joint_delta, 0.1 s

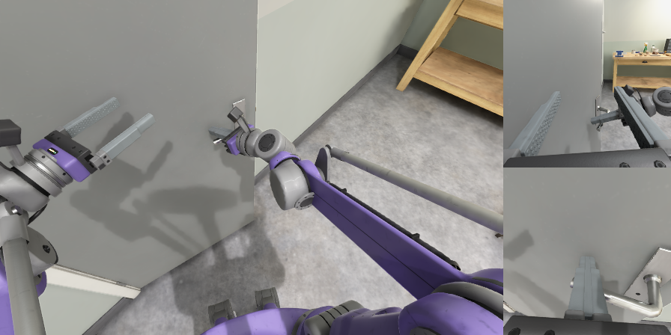R joints -5 -6 118 53 32 118, 494 -28 1041, 76 50 -43, 55 -84 0, 0. L joints 25 -29 90 92 71 87, 381 115 1252, 70 -71 -7, -71 -70 5, 80. Torso joints 286. Camera 26 -18 1550, 53 -14 -84, -25 -97 0

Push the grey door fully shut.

R501500495505500496501 L500499500500499500500
